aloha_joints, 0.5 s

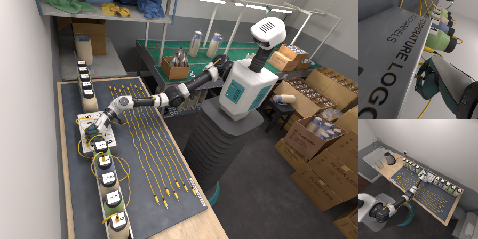R joints 49 9 50 58 -40 -129, 779 -237 117, 91 -19 -36, 22 97 5, 0, tips 14 37 106, 18 56 109, 7 45 63, -10 43 56, -22 41 51. Torso joints 427. Base. Camera 863 404 870, -54 -49 -68, -79 57 21
[0.854, 0.149, 0.879, 1.015, -0.703, -2.251, 0.00, 0.014, 0.037, 0.106, 0.018, 0.056, 0.109, 0.007, 0.045, 0.063, -0.010, 0.043, 0.056, -0.022, 0.041, 0.051, 0.427, 0.000, 0.000, 0.000]

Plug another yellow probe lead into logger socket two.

[0.855, 0.159, 0.855, 1.068, -0.706, -2.268, 0.00, 0.021, 0.060, 0.090, 0.024, 0.033, 0.091, 0.007, 0.045, 0.063, -0.010, 0.043, 0.056, -0.021, 0.041, 0.052, 0.427, 0.000, 0.000, 0.000]
